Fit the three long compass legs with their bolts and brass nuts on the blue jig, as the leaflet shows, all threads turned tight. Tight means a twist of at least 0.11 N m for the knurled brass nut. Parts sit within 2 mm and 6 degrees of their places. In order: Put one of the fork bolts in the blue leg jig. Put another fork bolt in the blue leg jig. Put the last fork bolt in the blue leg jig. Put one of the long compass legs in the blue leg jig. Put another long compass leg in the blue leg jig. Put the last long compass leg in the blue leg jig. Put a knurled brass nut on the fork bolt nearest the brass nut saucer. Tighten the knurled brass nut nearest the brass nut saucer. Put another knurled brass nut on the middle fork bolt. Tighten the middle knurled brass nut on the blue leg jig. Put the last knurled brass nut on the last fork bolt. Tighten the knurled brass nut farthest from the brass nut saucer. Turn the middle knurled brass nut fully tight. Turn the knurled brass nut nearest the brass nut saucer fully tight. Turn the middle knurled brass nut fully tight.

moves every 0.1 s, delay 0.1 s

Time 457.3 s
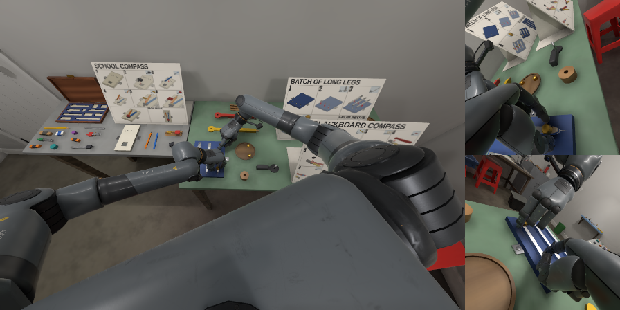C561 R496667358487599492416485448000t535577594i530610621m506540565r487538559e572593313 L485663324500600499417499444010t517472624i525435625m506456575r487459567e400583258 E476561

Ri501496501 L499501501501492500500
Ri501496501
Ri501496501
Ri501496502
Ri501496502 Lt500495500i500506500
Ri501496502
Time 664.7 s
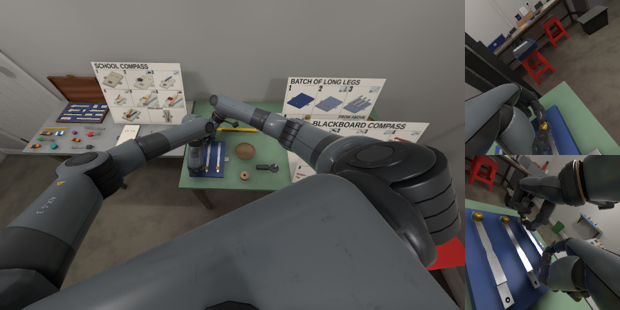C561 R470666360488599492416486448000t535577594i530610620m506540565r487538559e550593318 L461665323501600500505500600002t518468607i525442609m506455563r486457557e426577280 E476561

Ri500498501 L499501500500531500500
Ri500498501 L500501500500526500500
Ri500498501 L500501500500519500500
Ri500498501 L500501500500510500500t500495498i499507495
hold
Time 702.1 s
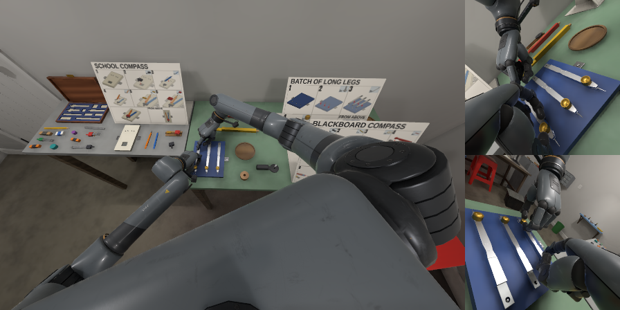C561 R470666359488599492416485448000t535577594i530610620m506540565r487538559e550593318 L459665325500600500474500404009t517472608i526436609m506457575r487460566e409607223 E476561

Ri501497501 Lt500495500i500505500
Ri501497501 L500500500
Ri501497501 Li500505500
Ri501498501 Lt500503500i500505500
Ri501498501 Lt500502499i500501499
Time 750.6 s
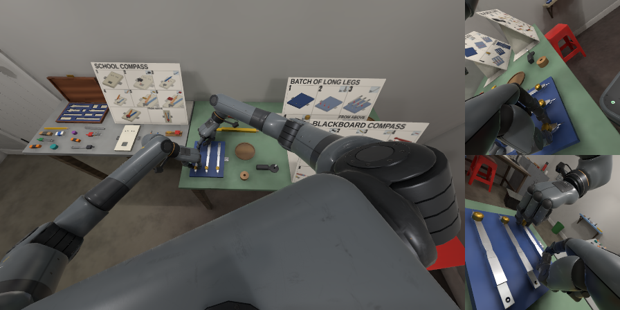C561 R469667359487599492416485448000t535577594i530610620m506540565r487538559e550593318 L459663325500600500401500486000t517465623i525442625m506455563r486457556e402595244 E476561

Ri501496502 L499501500500502500500
Ri501496502 L500501500500504500500
Ri501496502 L500500500500506500500
Ri501495501 L499500500500507500500
Ri501495501 L499500500500507500500
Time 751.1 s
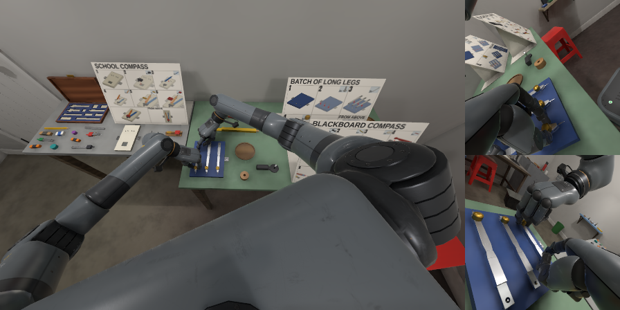C561 R469667360487599492416485448000t535577594i530610621m506540565r487538559e550593318 L459663325501600501400501494000t516465623i524442625m506455563r486457556e403594246 E476561

Ri501496501 L499500500499505501500
Ri501496502 L499500500499503501500
Ri501495502 L499501500500502500500
Ri501495502
Ri501495502 L499500500
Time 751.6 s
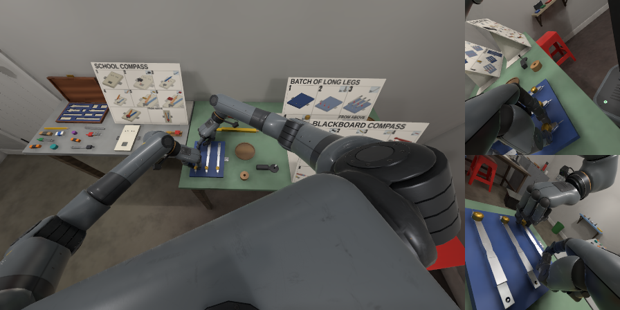C561 R469667359487599492416485448000t535577594i530610621m506540565r487538559e550593318 L459663325500600500400500499000t516465623i525442625m506455563r486457556e403594248 E476561

Ri501496502
Ri501496502 L499500500500502500500
Ri501495501 L499500500500504500500
Ri501496501 L500501500500506501500
Ri501496501 L500500500500507501500
Ri501496502 L499500500500507500500
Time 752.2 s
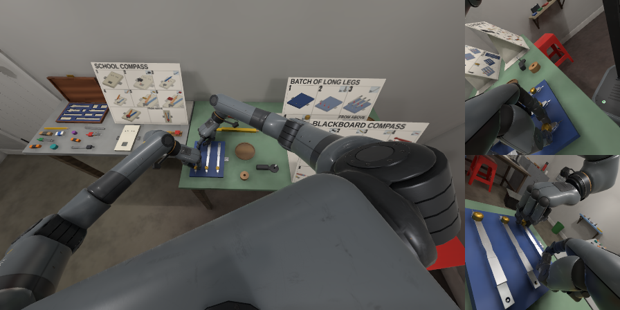C561 R469667359487599492416485448000t535577594i530610621m506540565r487538559e550593318 L459663325500600500400500503000t517465623i525442625m506455563r486457556e403594249 E476561

Ri501496502 L499501500500506500500
Ri501496502
Ri501496501 L499500500
Ri501496501
Ri501496501
Ri501496501 Lt505478491i498524488
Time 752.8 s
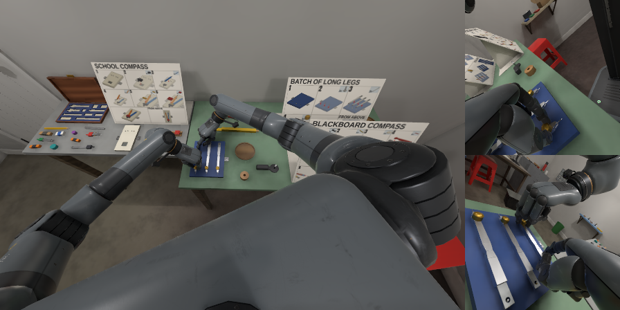C561 R469667359487599492416485448000t535577594i530610620m506540565r487538559e550593318 L459663325500600501401500511000t516465623i525442625m506455563r486457556e404593251 E476561

Ri501496501 Lt501492498i499509497
Ri501496502 Lt500501500i500499500
Ri501495502 Lt499501500i500499500
Ri501495502 Lt499502500i500499500
Ri501496502 Lt500502500i500499500
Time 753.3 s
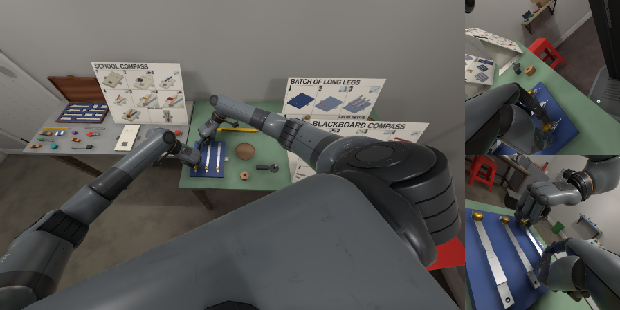C561 R469667360487599492416485448000t535577594i529610621m506540565r487538559e550593318 L459663325500600501401500511004t516467624i525438626m506455563r486457556e404593251 E476561

Ri501496501 Lt500505500i500496499m500500502r500501502
Ri501496501 Li500496499m500501505r500501505
Ri501496501 Lm500502507r500503506
Ri501496502 Li500499500m500501507r500502506
Ri501496502 Li500501500m500500506r500501505
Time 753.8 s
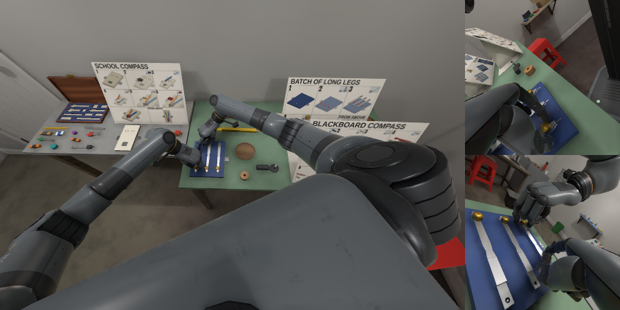C561 R469667360487599492416485448000t535577594i530610620m506540565r487538559e550593318 L459663325500600501401500511010t516472624i525434625m506457569r487460562e404593251 E476561

Ri501496502 Lr500500504
Ri501496501
Ri501496501 Lm500500501
Ri501496501
Ri501496501 L500500500499499500500
Ri501496501 L500500501500491500500
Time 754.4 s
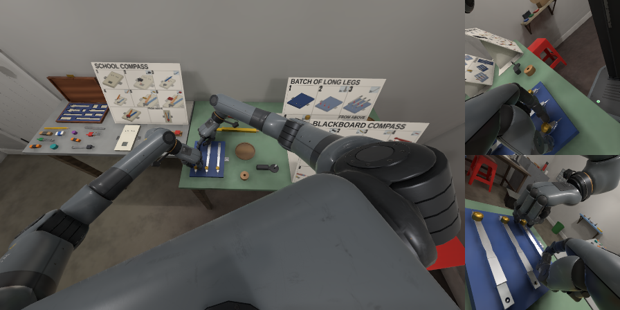C561 R469667360487599492416485448000t535577594i530610620m506540565r487538559e550593318 L459663325500600500401500510009t516472623i525435625m506457575r487460567e404593251 E476561

Ri501496502 L500500501500481500500
Ri501495502 L499500500500471500500
Ri501495502 L500500500500464500500
Ri501496502 L499500500501461500500
Ri501496502 L499500500501462500500
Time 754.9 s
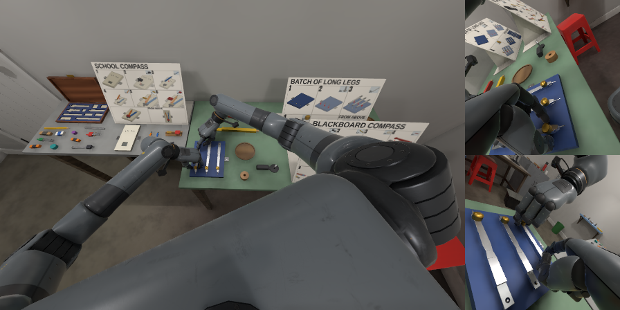C561 R470667360487599492416485448000t535577594i530610621m506540565r487538559e550593318 L459663325500600500410500457009t516472623i525435625m506457575r487460567e402598237 E476561

Ri501496501 L499500500501468500500
Ri501496501 L500500500501475500500
Ri501496501 L500500500501486500500
Ri501496501
Ri501496501
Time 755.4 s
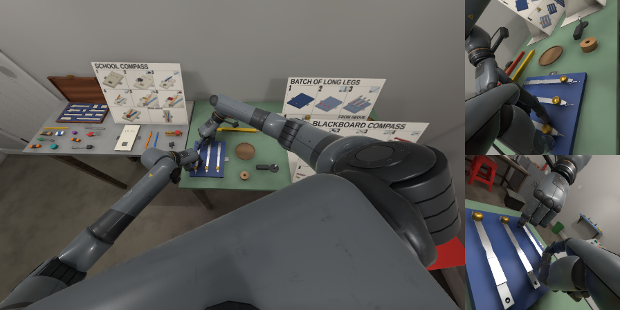C561 R469667360487599492416485448000t535577594i529610620m506540565r487538559e550593318 L459662325500600501431501427009t516472623i525435625m506457575r487460567e405603227 E476561

Ri501496502
Ri501496502
Ri501496502
Ri501496502 Lt501495500i500505500
Ri501496501
Ri501496501 Lt500495500i499505500
Ri501496501 Lt500498500i500505500
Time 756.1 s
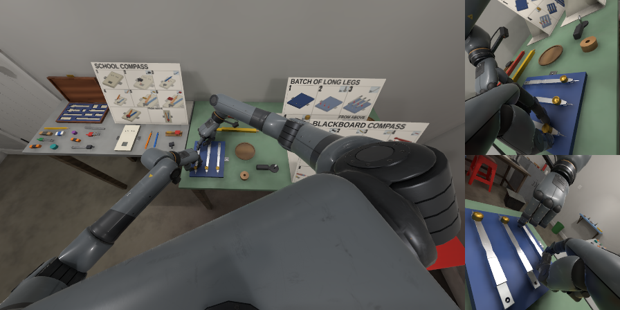C561 R469667360487599492416485448000t535577594i530610621m506540565r487538559e550593318 L459663325500600501431501427003t517468624i525440625m506457575r487460567e405603227 E476561

Ri501496501 Lt500496499i499505499
Ri501496502 Lt502484495i499515494m500500498r500499498
Ri501496502 Lt503474489i498525487m500500497r500500497
Ri501496502 Lt504471487i498528485m500500497r500500497
Ri501496501 Lt505470487i498528485m500500497r500500497
Ri501496501 Lm500500497r500500497
Ri501496501 Lm500500497r500500497
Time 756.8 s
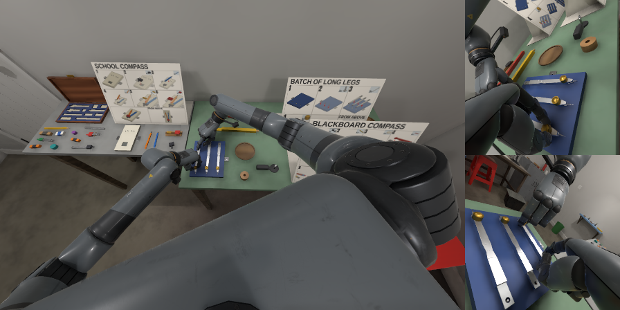C561 R469667360487599492416485448000t535577594i530610621m506540565r487538559e550593318 L459663325500600501431501427000t515465623i524443624m506456570r487460562e405603227 E476561

Ri501496501 Lm500500497r500500497
Ri501496502 L500500501499502501500
Ri501496502 L500500501499506501500m500500497r500499497
Ri501496502 L500500501500510500500
Ri501496501 L500500501500512499500
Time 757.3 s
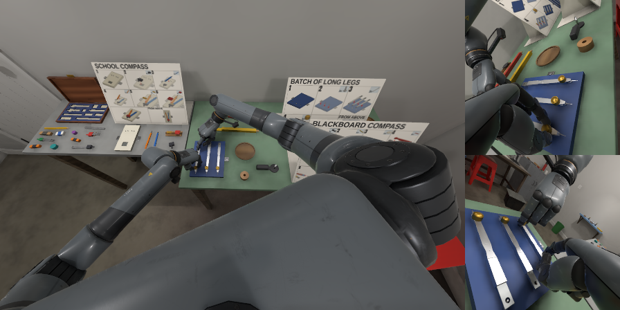C561 R469667360487599492416485448000t535577594i530610621m506540565r487538559e550593318 L459663325500600500426500433000t515466623i524443624m506456566r487459558e404602229 E476561

Ri501496501 L500500501500513500500t507470487m500499498r500499499
Ri501496501 L500500501500512500500
Ri501497501 L500500501500508500500
Ri501496501 L500500500499504500500
Ri501496502
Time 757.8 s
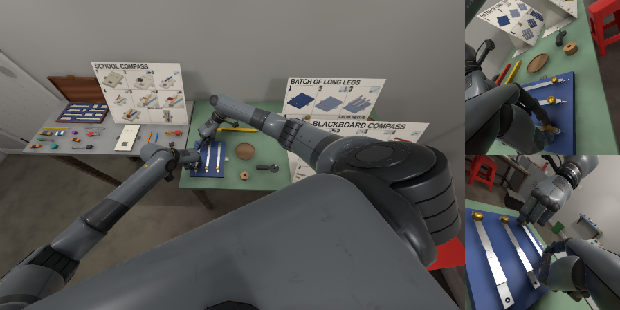C561 R469667360487599492416485448000t535577594i530610620m506540565r487538559e550593318 L459663325500600500416500446001t518466623i524442625m506455564r487458557e402599234 E476561

Ri501496502
Ri501496502
Ri501496501 L500501500500503500500
Ri501496501 L500501500500509500500
Ri501496501 L501500500500514500500t503470487r500499500
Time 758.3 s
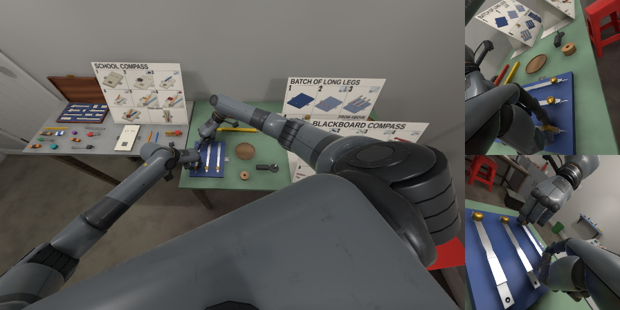C561 R469667360487599492416485448000t535577594i530610621m506540565r487538559e550593318 L459663325500600500413500450001t518466623i524442625m506455564r487458557e401598235 E476561

Ri501496501 L500500501500516500500
Ri501497502 L500500503500516499500
Ri501497502 L500500505500515500500
Ri501497501 L500499505500511500500
Ri501498501 L500499505500506500500
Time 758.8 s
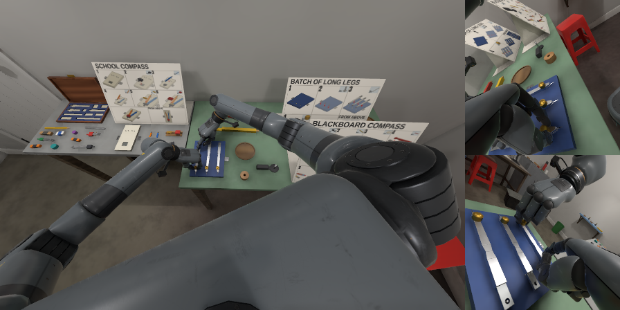C561 R469666360487599492416485448000t535577594i529610621m506540565r487538559e550593318 L460663324500600500404500473000t517466623i524444624m506455564r486457557e401595241 E476561

Ri501498501
Ri501497501
Ri501498500
Ri501498500 Lt502484494i499514494
Ri501498501 Lt499500500i500501500
Ri501497501 Lt500501500i500499500
Ri501497501 Lt500501500i500499500
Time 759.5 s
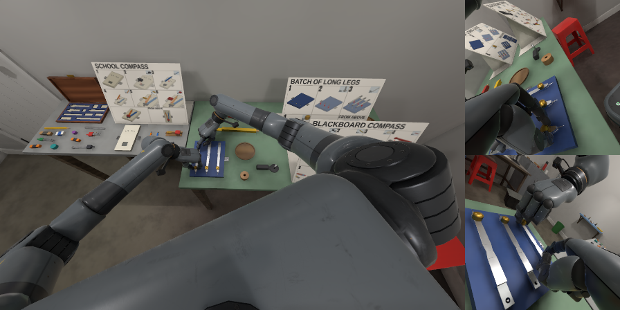C561 R470667360488599492416485448000t535577594i530611620m506540565r487538559e550593318 L460663324500600500403500477003t517468624i524443625m506455564r486457557e401595243 E476561

Ri501497501 Lt500501499i500499499
Ri501497501 Lt500501499i500498499
Ri501496502 Lt500503500i501495500m500501504r500501504
Ri501496502 Li501494500m500501507r500501505
Ri501496502 Li500496501m500501507r500501505
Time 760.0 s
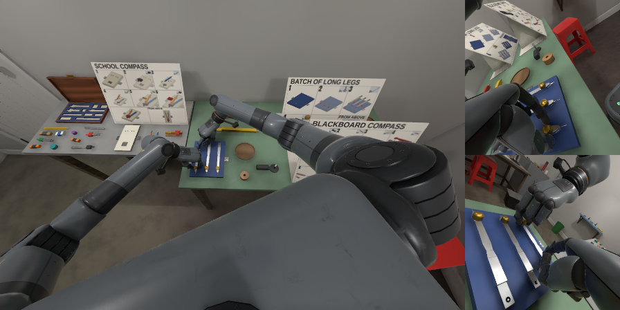C561 R469667360488599492416485448000t535577594i530611620m506540565r487538559e550593318 L460663325500600500403500477008t517471623i525438624m506456566r487458559e401594243 E476561

Ri501496501 Lm500500506r500501505
Ri501496501 L499501500m500500504r500501504
Ri501496501 Lr500501504
Ri501496502 Lt500499500m500500502
Ri501496502 L500500500
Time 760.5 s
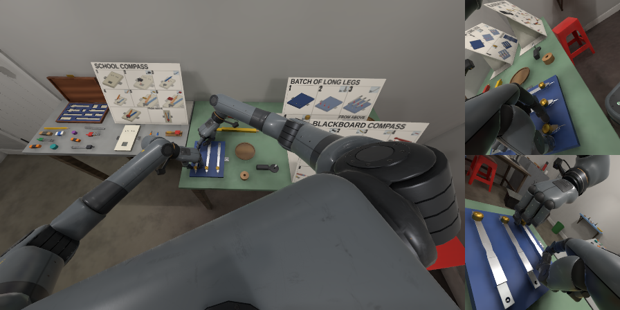C561 R469667360487599492416485448000t535577594i530610621m506540565r487538559e550593318 L460663325500600500403500477010t517472624i525435625m506457574r487459567e401595243 E476561

Ri501496502 L500500500500498500500
Ri501496501 L500500500500489500500
Ri501496501 L499500500500480500500
Ri501495501 L499500500501475500500
Ri501496501 L499500500501476500500
Ri501496502 L500500500501485500500
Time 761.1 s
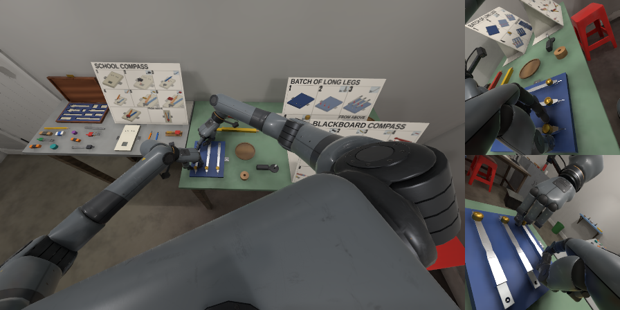C561 R469667359487599492416485448000t535577594i530610620m506540565r487538559e550593318 L459663325500600500412500453009t517472624i525435625m506457575r487459567e401597236 E476561

Ri501495502
Ri501496502
Ri501496501
Ri501496501 Lt500497500i500503500
Ri501496501 L499500500t499495500i499505500
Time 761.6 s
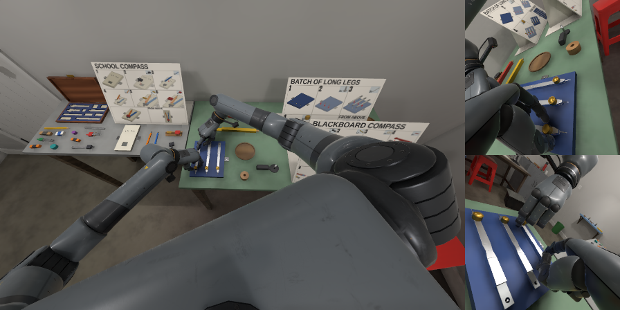C561 R469667359487599492416485448000t535577594i530610620m506540565r487538559e550593318 L459663325500600501419500442009t517472624i525435625m506457575r487459567e402599233 E476561

Ri501496502 L499501500i499506500
Ri501496502 Lt500495500i500506500
Ri501496502 Lt500499500i500503500
Ri501496502 Lt501489496i499511495m500500499r500500499
Ri501496502 Lt503477491i498522489m500500497r500500497
Ri501496501 L500501501499503500500t504470486i498529484
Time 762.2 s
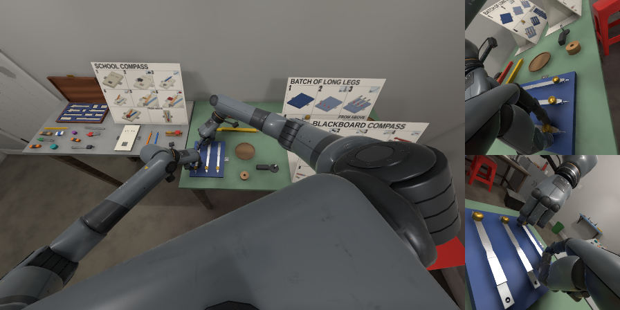C561 R469667360487599492416485448000t535577594i530610621m506540565r487538559e550593318 L459663325500600501419500442001t516467623i525441625m506457574r487459566e401599233 E476561

Ri501497501 L500500501500507500500i498528485m500500497r500500497
Ri501497501 L500500501500510500500m500500497r500500497
Ri501496501 L500500499499511500500t509476490i498527485m500500497r500500497
Ri501495501 L500500497499510500500t509479491i498526486m500500497r500500497
Ri501493502 L496501496499509501500t504492496m500500497r500500497
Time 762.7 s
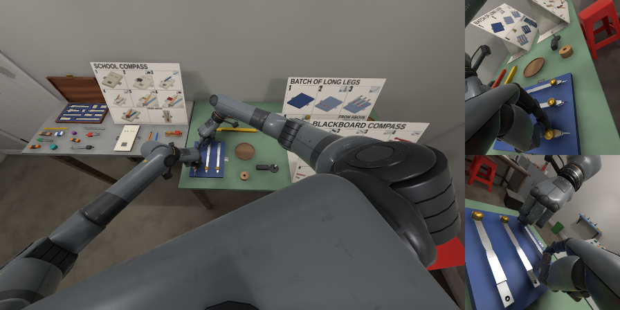C562 R469667359487599492416485448000t535577594i530613619m506540565r487538559e549593317 L460662325500600501411501455000t515447616i524451621m506456569r487459561e400597237 E476561

R500502499i501492503 L495501496m500500497
Ri501493503 L495502496t505492496m500500497r500499498
Ri501492503 L495502496500500500500t502516508i501490504m500501507r500500508
Ri501491503 Lt503512508
R503503500i501491503 L498503499
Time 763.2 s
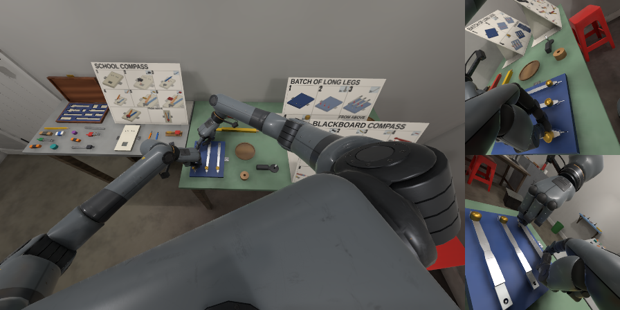C561 R469666360487599492416485449000t535577594i530612620m506540565r487538559e549593318 L460662325501600501409501460000t513448618i524448623m506457572r487460565e400596238 E476561

Ri501491503 Lt503510505i500495502r500500502
Ri501491503 Lt504502501i499509497m500499500r500500499
Ri501491503 Lt503510504i500499501m500500502r500501500
Ri501491503 Lt501518505i501495502m500500502
Ri501491503 Lt503523505i501489502m500500502r500500501
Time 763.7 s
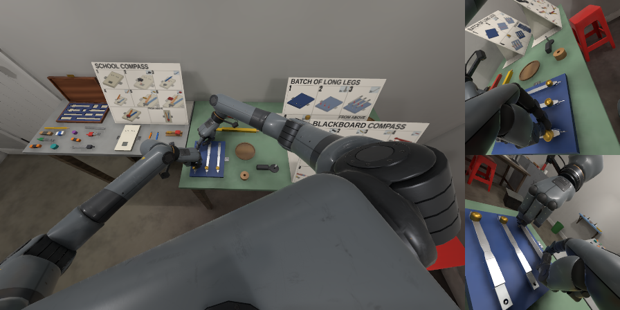C561 R469666360487599492416485449000t535577594i530611620m506540565r487538559e550593318 L460662325501600501409501460000t514448619i524447624m506456574r487460566e400596238 E476561

Ri501490504 Li501488501
Ri501490504 Lt503524505
Ri500489504 Lt502525505
Ri500488504 Lt502527505i500499500
Ri500488504 Lt503529505
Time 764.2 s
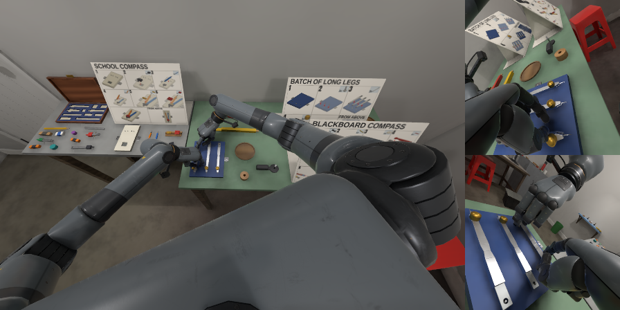C561 R469666359487599492415485449000t535577594i530613620m506540565r487538559e549593318 L460662326501600502408501460000t516458619i525435625m506456575r487460567e400596238 E476561

Ri500487504 Lt503530505
R504503500i500487504 Lt503530505
R505503500i500486505 L495506495498500501500t503531505
Ri500485505 Lt503532505
Ri500484505 Lt503532504
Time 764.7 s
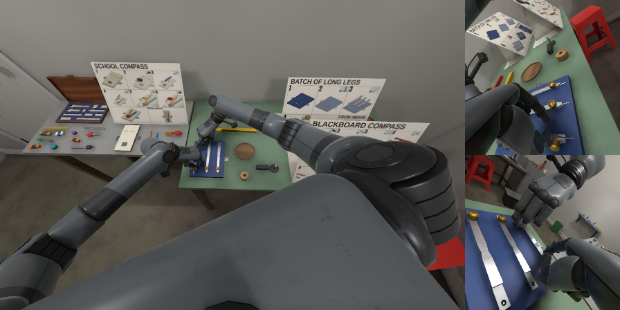C561 R468667359487599492415485450000t535577594i530614619m506540565r487538559e549593317 L461661326501600501408502460004t517466622i525435625m506456575r487460567e400596239 E476561

Ri500483505 Lt503532503
Ri500482505
R503502500i500483505 L495507496t503532502
R501503500i500482505 L498505498t503533502
R501502500i500482505 L498502498
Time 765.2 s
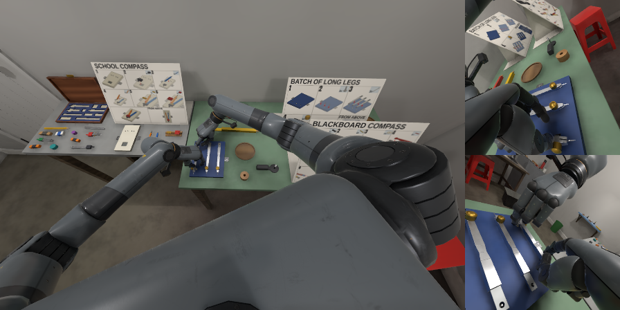C561 R467667359487599492415485449000t535577594i530611620m506540565r487538559e548593318 L462660327501600501408501460010t518472623i525435625m506456575r487460567e401596240 E476561

R502502501i500483504 L496500498t502529501
Ri500484504 L496497499t500521500
R505504500i500485504 L498494499500501500500t499509500
Ri500491503 L501490500500508500500t497484500
Ri501496501 L500489500500515500500t497475499
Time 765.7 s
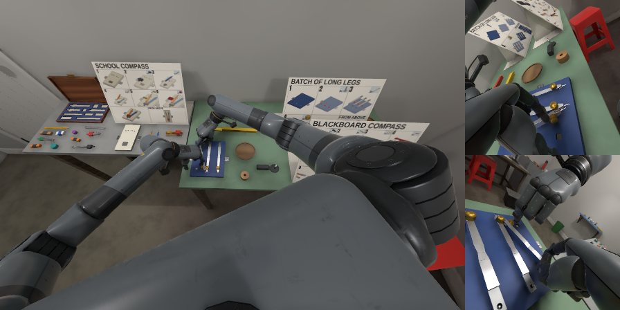C561 R467667359488599492416486448000t535577594i528599624m506540565r487538559e548593318 L461658326500600500407500464033t519495625i525435625m506456575r487460567e400594241 E476561

R502501501i501498501 L498489499500522500500t498478499
Ri501498500 L497490497499526500500t499488499
Ri501499500 L497492497499526500500t500494499
Ri502500500 L498495497499522500500
R501501500i502500500 L499497498500513500500
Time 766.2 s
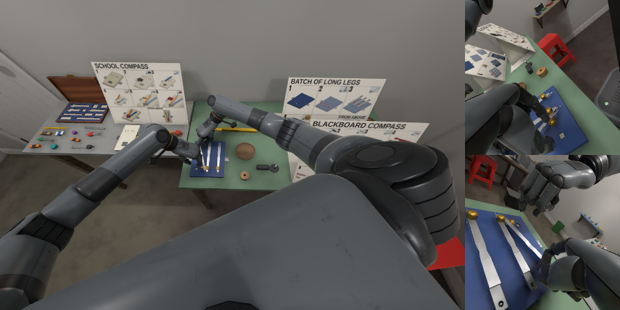C561 R468667360488599493416486448000t535577594i529602623m506540565r487538559e548592318 L460653325500600500400500503010t517472624i525435625m506456575r487460567e400589249 E476561

Ri502501500 L500499499500505500500
Ri502499500
Ri502500500
Ri502501500
R497499500i502502500
R494497500i502504499
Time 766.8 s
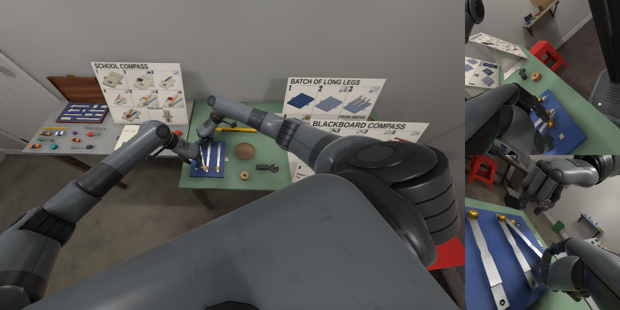C561 R468667360488599493416486448000t535577594i529605623m506540565r487538559e548592318 L459653325500600500401500511009t517472624i525435625m506456575r487460567e400588251 E476561

R495493500i501505498
R497490500
R500486504
R503484508
R507483516
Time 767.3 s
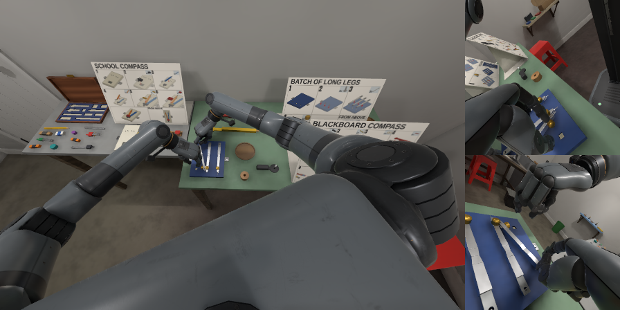C561 R466662361488599493416486448000t535577594i530610621m506540565r487538559e548591319 L459653325500600500401500511009t517472624i525435625m506456575r487460567e400588251 E476561

R510484522
R512488523
R512493521
R509497513
hold
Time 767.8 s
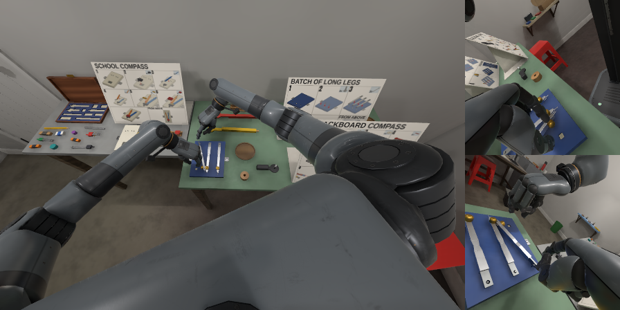C561 R471656371488599493416486448000t535577594i530610621m506540565r487538559e546586323 L459653325500600500401500511009t517472624i525435625m506456575r487460567e400588251 E476561

hold
hold
L502502507500491500500t500499500i500503500
L505505516500480500500t500494499i499507498m500500499r500500498
L507507523500472500500t500499499i500503499m500501500r500500499
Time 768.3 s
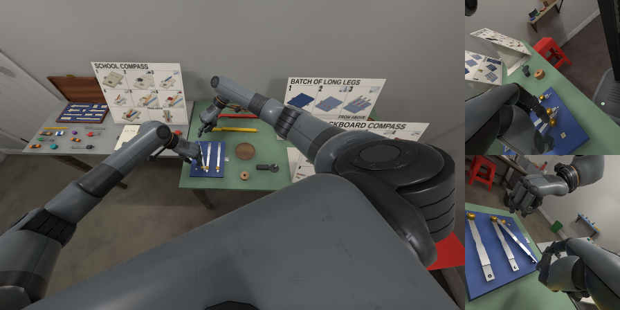C561 R472656372488599493416486448000t535577594i530610621m506540565r487538559e546586323 L460654327500600500400500502008t517471624i525437625m506456575r487460567e400589251 E476561

R500500500 L509508526500467500500t499500500i500499500
L509508526501467500500m500500501r500500501
L508507522501472500500t500501501
L505508514501482500500
L502509507501491500500
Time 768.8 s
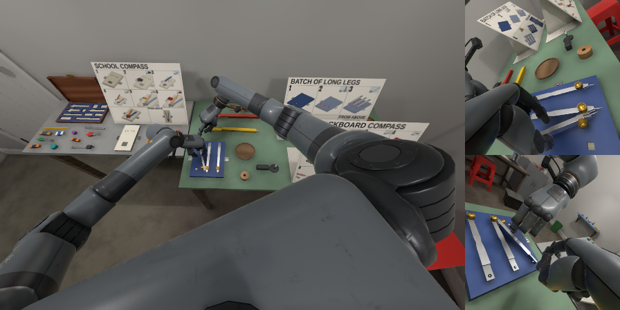C561 R472656372488599493416486448000t535577594i530610621m506540565r487538559e546586323 L464658340500600499414500449007t517470624i525438625m506456575r487460567e406595250 E476561

L501506502501496500500
L500502500
hold
hold
L501504500
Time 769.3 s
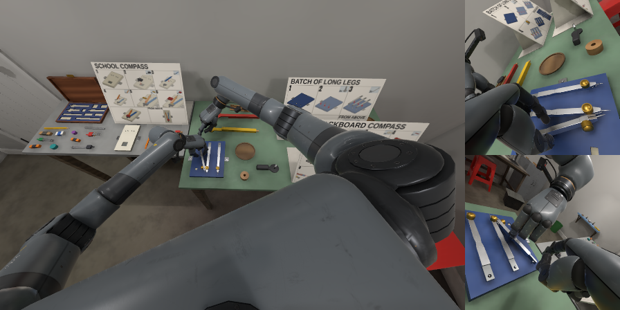C561 R472656372488599493416486448000t535577594i530610621m506540565r487538559e546586323 L464660340500600500416500446007t517470624i525437625m506456575r487460567e407596249 E476561

L501507501
L500508501
L500507500
L500506499
L500504500
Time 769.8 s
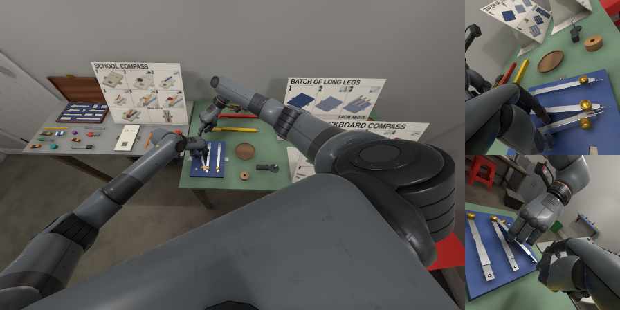C561 R472656372488599493416486448000t535577594i530610621m506540565r487538559e546586323 L464663340500600500416500446007t517470624i525437625m506456575r487460567e408597249 E476561

hold
hold
Lt500496500i500502501
Lt500494500i500504500
Li500505500
Lt500494500i500506500
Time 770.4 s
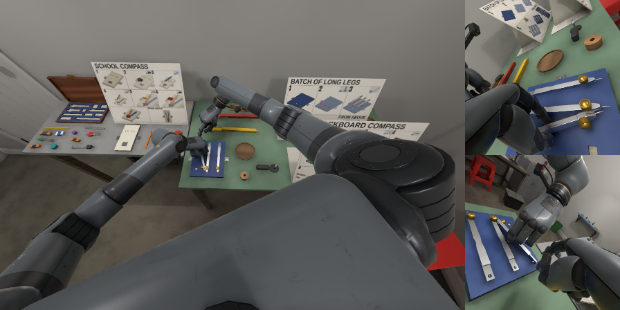C561 R472656372488599493416486448000t535577594i530610621m506540565r487538559e546586323 L464664341500600500416500446002t517467624i525440625m506456575r487460567e408597250 E476561

L499501499t500494500i500505500
Lt500494500i500503500
Lt500496498i499506498m500500499
Lt501492497i499510496m500500497r500500497
Lt502488495i499514494
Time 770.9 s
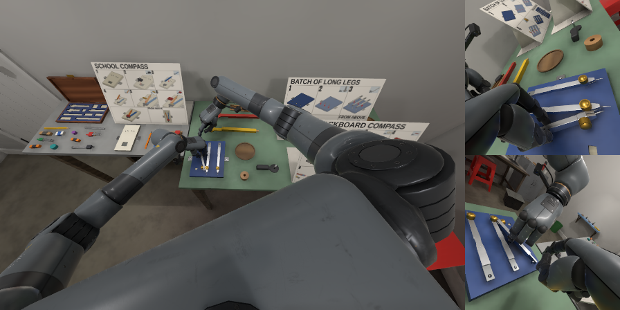C561 R472656372488599493416486448000t535577594i530610621m506540565r487538559e546586323 L464663341500600500416500446000t516464624i524443626m506456575r487460567e408597249 E476561

Li499512495m500500497r500500497
Lt502487496m500500497r500500497
Li499512496m500500497r500500497
Lm500500497r500500497
hold
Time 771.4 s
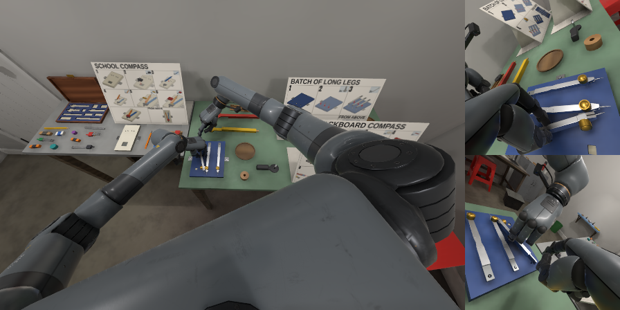C561 R472656372488599493416486448000t535577594i530610621m506540565r487538559e546586323 L464664341500600500416500446000t516463624i524445625m506456570r487460561e408597249 E476561

L498501500500502500500i499512495m500500497r500499497
L495500499500504500500
L491499499500506501500m500500497r500499498
L488499498500508500500
L489499499500511500500m500499498r500499499
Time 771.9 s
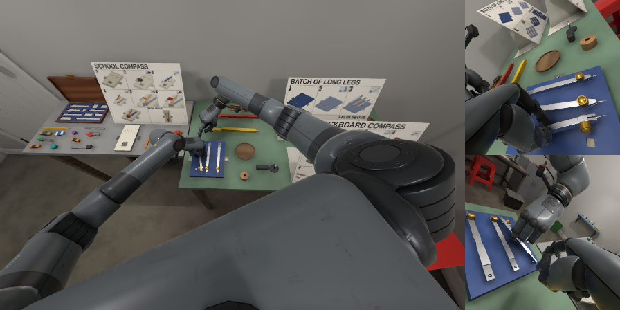C561 R472656372488599493416486448000t535577594i530610621m506540565r487538559e546586323 L462664340500600500413500450000t516463624i524445625m506456566r487459558e407596250 E476561

L492499500500512500500
L494499500500511500500t504486496m500499499r500499499
L496500500500509500500
L497500500500506500500
L498500500500504500500
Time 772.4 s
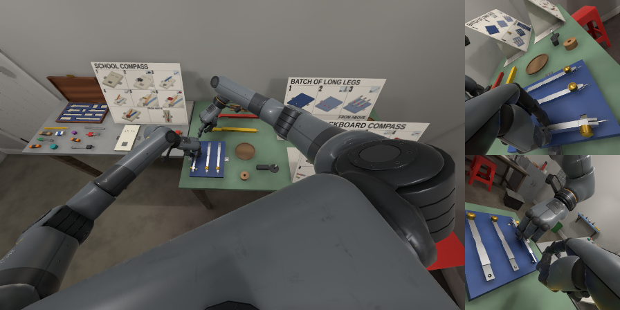C561 R472656372488599493416486448000t535577594i530610621m506540565r487538559e546586323 L458664340500600501405500469000t516463624i524445625m506455564r486457557e407593254 E476561

hold
L500501500
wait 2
L500499499
L500498499
L500497500500498500500
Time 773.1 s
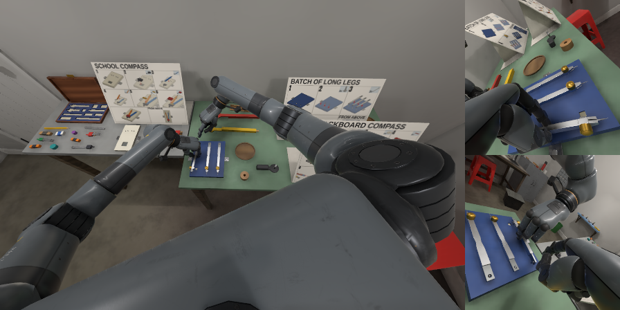C561 R472656372488599493416486448000t535577594i530610621m506540565r487538559e546586323 L457664340500600500404500471000t516463624i524445625m506455564r486457557e406592254 E476561

L501497500500496500500
L501498499500495500500
L500499499500495500500
L500500500500496500500t505487495
hold
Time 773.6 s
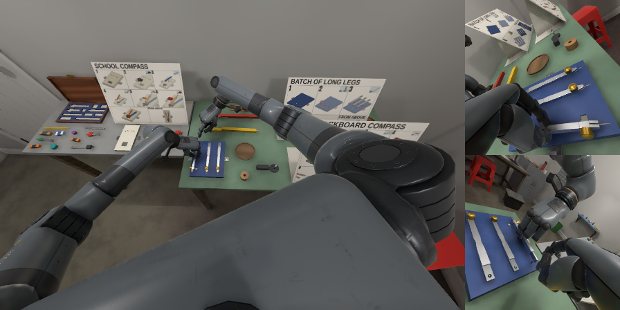C561 R472656372488599493416486448000t535577594i530610621m506540565r487538559e546586323 L457663340500600500407500464000t515463624i524445625m506455564r486457557e406593252 E476561

L500499500
hold
hold
hold
hold
